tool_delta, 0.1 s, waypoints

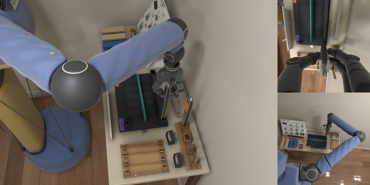R 130 937 668, -1 100 0, 99 1 14, 16, tips 0 -19 175, 15 19 177, -15 19 177. Base. Camera 2066, 0 81 58, 100 0 0

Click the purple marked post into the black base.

R500501507497500501485t500526487i500477490m500478491 B500500500
